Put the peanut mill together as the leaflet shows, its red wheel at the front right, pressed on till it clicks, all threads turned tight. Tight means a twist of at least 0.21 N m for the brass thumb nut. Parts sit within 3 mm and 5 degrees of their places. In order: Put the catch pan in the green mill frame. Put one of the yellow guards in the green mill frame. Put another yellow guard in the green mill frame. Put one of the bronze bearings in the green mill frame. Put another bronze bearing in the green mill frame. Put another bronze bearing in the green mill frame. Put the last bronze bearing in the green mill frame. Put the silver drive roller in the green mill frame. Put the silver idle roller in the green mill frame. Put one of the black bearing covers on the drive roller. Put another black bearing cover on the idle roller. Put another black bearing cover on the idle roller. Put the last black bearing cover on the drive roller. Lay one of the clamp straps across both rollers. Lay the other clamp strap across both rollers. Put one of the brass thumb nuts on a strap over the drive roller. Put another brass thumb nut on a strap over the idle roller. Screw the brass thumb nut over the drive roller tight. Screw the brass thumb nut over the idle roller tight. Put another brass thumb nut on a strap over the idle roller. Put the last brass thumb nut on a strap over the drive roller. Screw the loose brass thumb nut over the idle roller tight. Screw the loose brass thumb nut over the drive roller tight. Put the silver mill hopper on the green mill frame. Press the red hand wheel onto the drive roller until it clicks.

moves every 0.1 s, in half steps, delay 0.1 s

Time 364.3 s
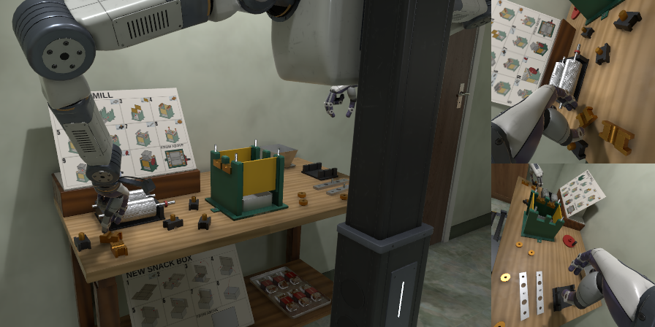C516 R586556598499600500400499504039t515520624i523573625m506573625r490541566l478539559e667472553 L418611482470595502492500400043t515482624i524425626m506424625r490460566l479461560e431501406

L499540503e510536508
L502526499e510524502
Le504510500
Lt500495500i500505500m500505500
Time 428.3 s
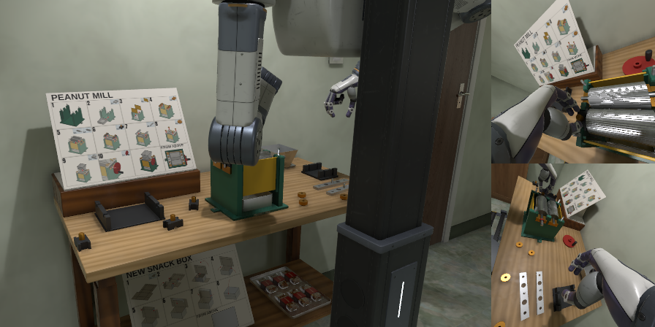C516 R586556598500600500400499504039t515520624i523573625m506573625r490541566l478539559e665467555 L492572531498600501590502457017t515470625i524437625m507437625r490459564l479461557e498546441

L501486502
Lt500499500r500501501
L500500500r500501501l500500501
hold
hold
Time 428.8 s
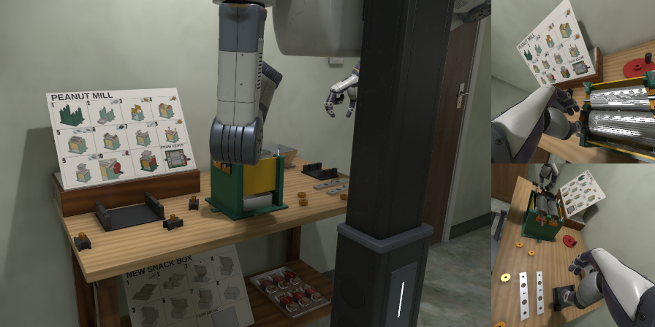C516 R586556598500600500400499504039t515520624i523573625m506573625r490541566l478539559e665467555 L492569532498600501590502457017t515469625i524437625m506437625r490460566l478461560e498546442

R500498500 L500498500
Re502504499 Le495514509
Re503508497 Le495526513
Re505512496 Le498536516
Re505512496 Le501538517
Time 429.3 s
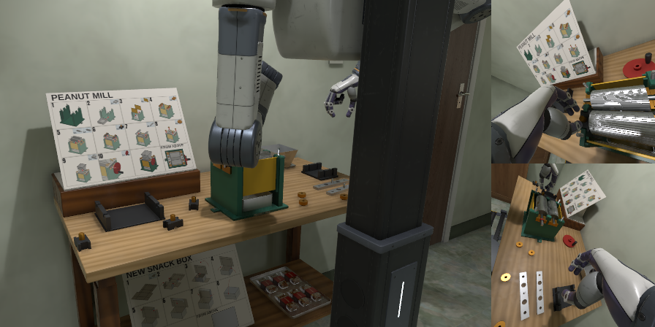C516 R586556598500600500400499504039t515520624i523573625m506573625r490541566l478539559e666469554 L492569532498600501590502457017t515469625i524437625m506437625r490460566l478461560e498550444

Re504514494 L500500500e502538519
Re504514494 Le500536520
R500500500e503512497 L500500500e501530517
Re501510497 L500502500e501524513
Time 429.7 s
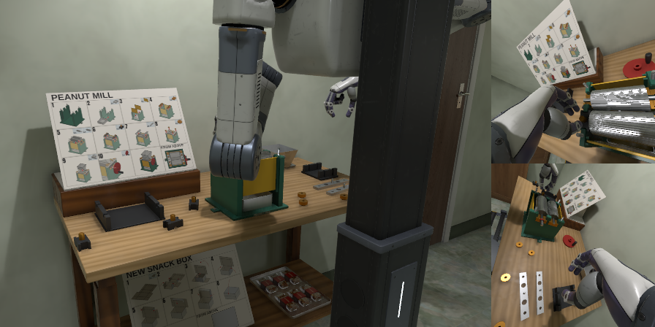C516 R586556598500600501400500504039t515520624i523573625m506573625r490541566l478539559e666471553 L492569532498600501590502457017t515469625i524437625m506437625r490460566l478461560e498556446

R500502500
hold
hold
hold
